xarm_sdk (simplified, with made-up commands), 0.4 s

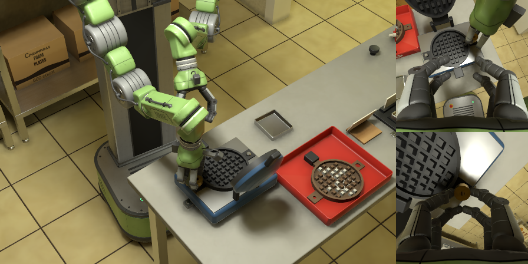R 565 -122 93, 1 0 -100, 71 -71 1, 24, tips 18 -19 146, 18 21 147, -18 7 141, -18 -6 141. L 453 -40 191, 62 -12 -78, -19 -98 0, 46, tips 18 31 147, 18 -31 147, -18 -31 147, -18 32 147. Base. Camera 1474 -600 1390, -60 33 -73, 48 88 0
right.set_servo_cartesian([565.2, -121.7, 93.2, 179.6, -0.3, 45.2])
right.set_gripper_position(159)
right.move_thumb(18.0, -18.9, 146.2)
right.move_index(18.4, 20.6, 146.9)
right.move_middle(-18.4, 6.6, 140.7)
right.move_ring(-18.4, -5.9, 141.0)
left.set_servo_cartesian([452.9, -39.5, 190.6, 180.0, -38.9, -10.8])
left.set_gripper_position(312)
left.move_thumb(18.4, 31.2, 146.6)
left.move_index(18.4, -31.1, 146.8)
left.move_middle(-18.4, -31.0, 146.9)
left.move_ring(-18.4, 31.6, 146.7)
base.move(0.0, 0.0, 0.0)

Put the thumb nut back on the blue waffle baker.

right.set_servo_cartesian([576.8, -127.3, 92.7, 179.9, 0.0, 85.7])
right.set_gripper_position(219)
right.move_thumb(18.0, -25.1, 146.3)
right.move_index(18.4, 26.4, 146.2)
right.move_middle(-18.4, 18.5, 143.5)
right.move_ring(-18.4, -17.9, 143.7)
left.set_servo_cartesian([453.2, -39.5, 190.5, 180.0, -38.9, -10.8])
left.set_gripper_position(311)
left.move_thumb(18.4, 31.8, 146.6)
left.move_index(18.4, -31.0, 146.8)
left.move_middle(-18.4, -31.3, 146.8)
left.move_ring(-18.4, 31.9, 146.9)
base.move(0.0, -0.1, 0.0)
